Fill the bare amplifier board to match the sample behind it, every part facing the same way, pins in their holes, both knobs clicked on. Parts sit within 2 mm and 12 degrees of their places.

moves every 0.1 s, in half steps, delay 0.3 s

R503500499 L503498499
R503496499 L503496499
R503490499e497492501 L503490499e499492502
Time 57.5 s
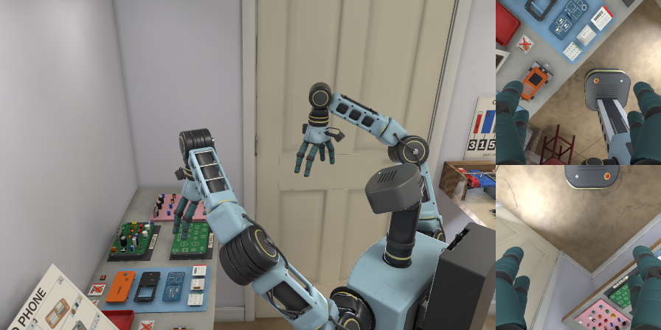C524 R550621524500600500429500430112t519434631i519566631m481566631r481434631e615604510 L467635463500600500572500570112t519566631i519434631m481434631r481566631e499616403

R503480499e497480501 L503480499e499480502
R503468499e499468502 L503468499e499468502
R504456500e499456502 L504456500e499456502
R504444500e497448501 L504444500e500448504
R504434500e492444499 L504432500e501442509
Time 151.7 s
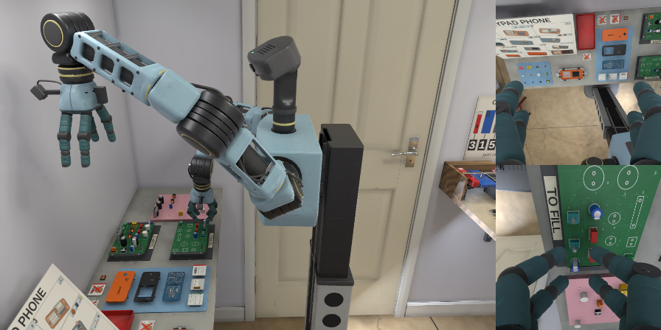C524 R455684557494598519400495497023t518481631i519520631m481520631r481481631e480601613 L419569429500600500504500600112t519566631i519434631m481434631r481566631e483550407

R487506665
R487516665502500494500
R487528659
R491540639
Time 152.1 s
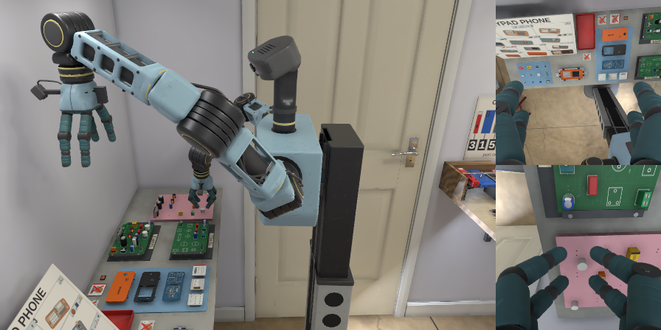C524 R452684581497598519400498497023t518481631i519520631m481520631r481481631e502603624 L419569429500600500504500600112t519566631i519434631m481434631r481566631e483550407

R493544614503500497500
R495536576
R498526542
hold
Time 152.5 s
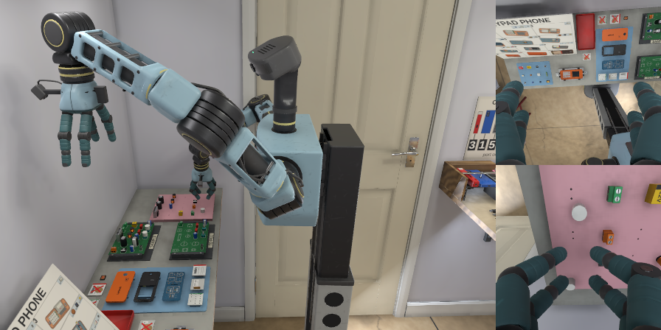C524 R450690603499598519400500497023t518481631i519520631m481520631r481481631e513604626 L419569429500600500504500600112t519566631i519434631m481434631r481566631e483550407

R502506505
hold
hold
hold
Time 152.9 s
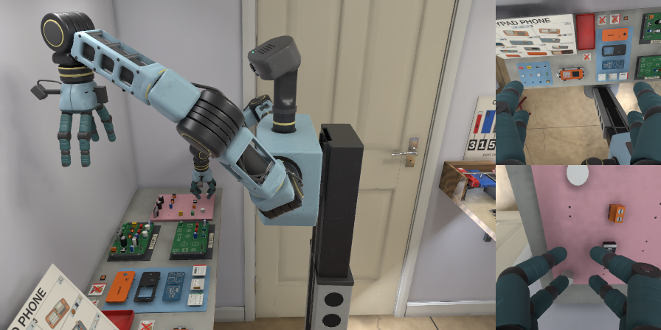C524 R450693609500598520400501497023t518481631i519520631m481520631r481481631e513605626 L419569429500600500504500600112t519566631i519434631m481434631r481566631e483550407

hold
hold
R501498498
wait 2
R501496498
R503492499
R504488506
R508488518
R513490542
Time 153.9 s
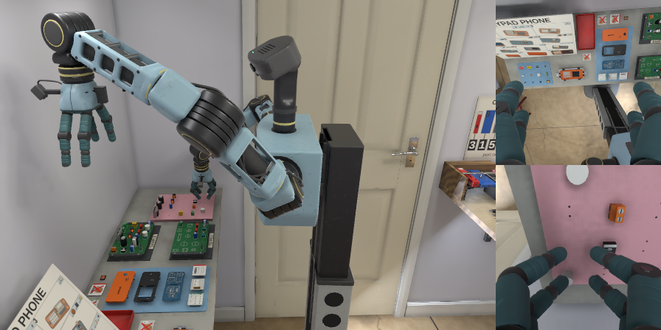C524 R450693609500598520400500497023t518481631i519520631m481520631r481481631e513605626 L419569429500600500504500600112t519566631i519434631m481434631r481566631e483550407

R520496567
R522502578
R522508574
R515508554
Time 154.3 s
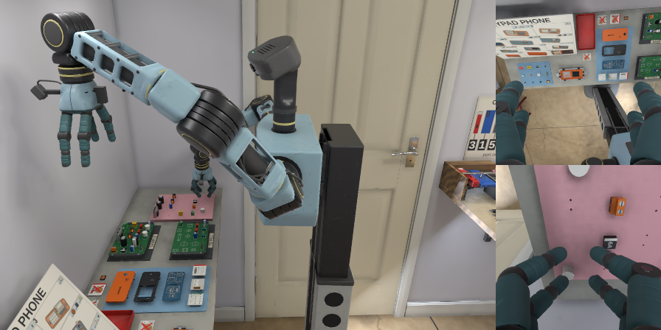C524 R451691614500598520400500497023t518481631i519520631m481520631r481481631e517605626 L419569429500600500504500600112t519566631i519434631m481434631r481566631e483550407

R509506532
hold
hold
R503500499
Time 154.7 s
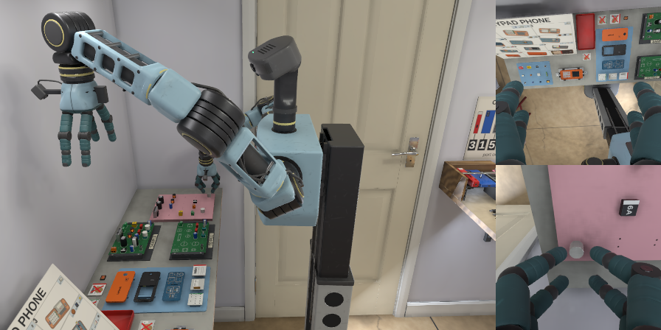C524 R453693623500598519400500497023t518481631i519520631m481520631r481481631e521605626 L419569429500600500504500600112t519566631i519434631m481434631r481566631e483550407

hold
hold
hold
R503502499
R502504501
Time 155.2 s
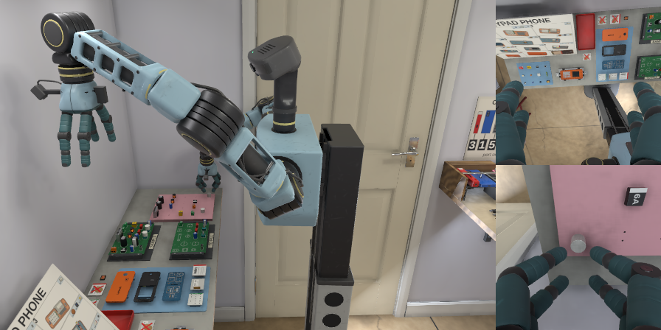C524 R454693624500598520400500497023t518481631i519520631m481520631r481481631e521605626 L419569429500600500504500600112t519566631i519434631m481434631r481566631e483550407

R502512501
R502518501
R501518498
R501514498
hold
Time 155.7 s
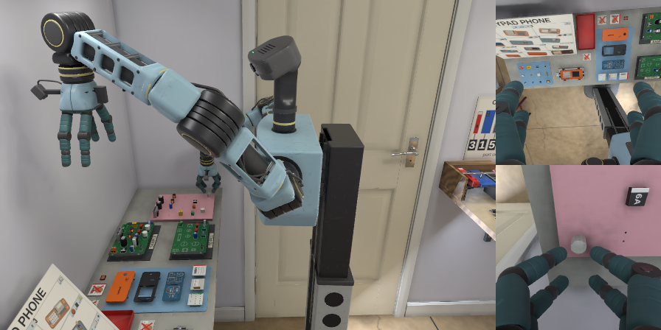C524 R454694624500598520400500497023t518481631i519520631m481520631r481481631e521605626 L419569429500600500504500600112t519566631i519434631m481434631r481566631e483550407

hold
hold
hold
R503502499499500502500t500505500i500495500m500495500r500504500
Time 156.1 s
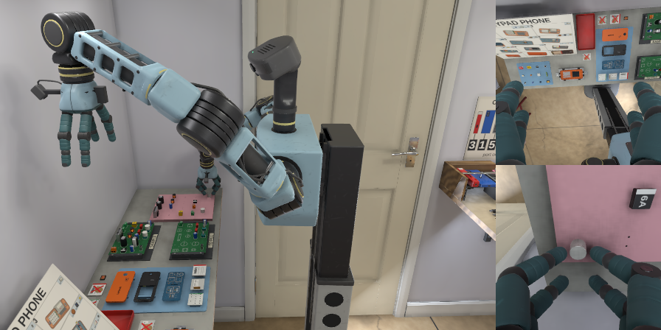C524 R453697624500598520400500497023t518481631i519520631m481520631r481481631e520605626 L419569429500600500504500600112t519566631i519434631m481434631r481566631e483550407

R503504499
Rt500505500m500495500r500504500
Rt500506500i500495500m500495500r500504500
Rt501500500i500501500m500495500r500504500
Rm500495500r500504500
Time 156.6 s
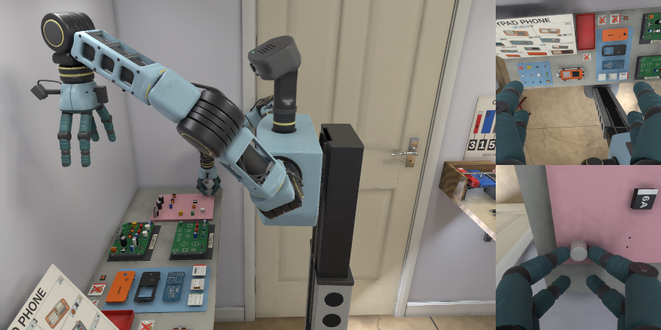C524 R453697624499598520400500497016t518485631i519517631m481515631r481484631e520605626 L419569429500600500504500600112t519566631i519434631m481434631r481566631e483550407

Rt500499499m500495500r500504500
Rm500495500r500504500
Rm500495500r500504500
Rm500495500r500504500
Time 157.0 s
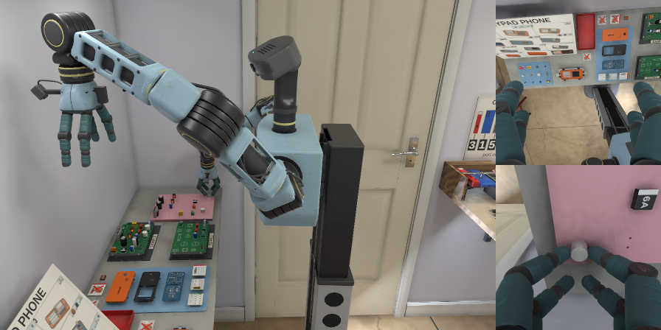C524 R454697624499598519400500497017t519485631i519518631m481510631r481488631e520605626 L419569429500600500504500600112t519566631i519434631m481434631r481566631e483550407

Rm500497500r500504500
Ri500498499m500498499r500501499
Rt500505499i500493498m500493497r500506497
Rt500508497i500488496m500488494r500511495
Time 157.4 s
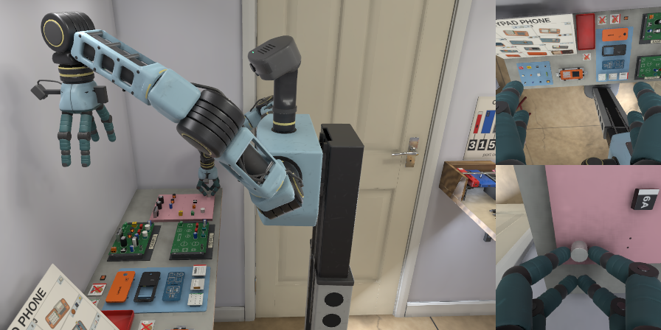C524 R454697624499598520400500497017t518484631i519518631m481506632r481492631e520606626 L419569429500600500504500600112t519566631i519434631m481434631r481566631e483550407

R501494498i500488496r500511495
R501488498r500511495
R502470496
R503452493500496500500
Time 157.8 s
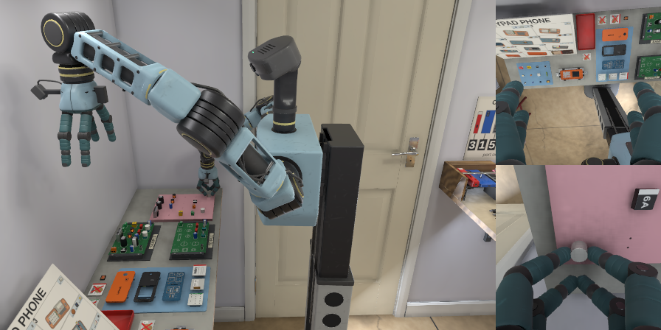C524 R453697624499598520400500497013t518486630i519516631m481504631r481493631e520605626 L419569429500600500504500600112t519566631i519434631m481434631r481566631e483550407

R502436473500486500500
R500430446500474500500
R499440407502458501500
R497456374502446501500
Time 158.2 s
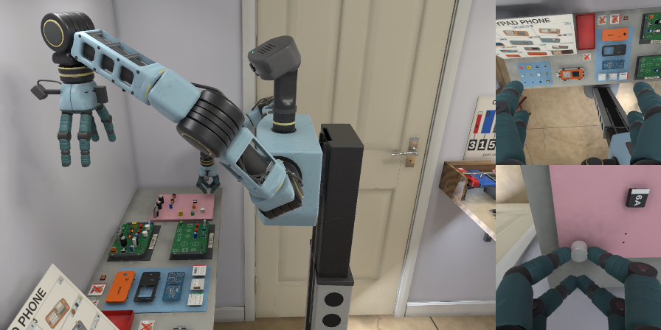C524 R453690622498598519400499493013t518486630i519516631m481504631r481493631e523605626 L419569429500600500504500600112t519566631i519434631m481434631r481566631e483550407

R498476350500438500500
R498488340500434500500
R501496334499432497500
R502498330499430497500
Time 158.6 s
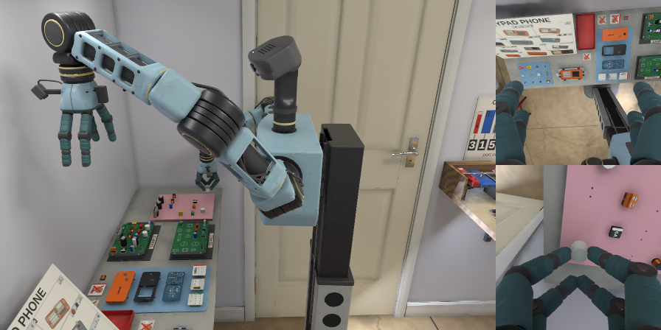C524 R453684607493598519404499471013t518486630i519516631m481504631r481493631e523605626 L419569429500600500504500600112t519566631i519434631m481434631r481566631e483550407

R502498330498430499500
R502500330498430499500e371500471
R504504337498434499500e367500461
R504510353498438499500e368498448
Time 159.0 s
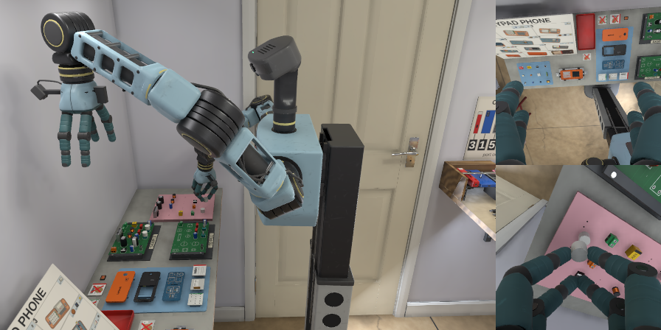C524 R452683582488598516421500438013t518486630i519516631m481504631r481493631e509605625 L419569429500600500504500600112t519566631i519434631m481434631r481566631e483550407

R504520385498452499500e396506453
R504528422497466501500e427508462
R505528457497480501500e460510477
R503522482e480508485
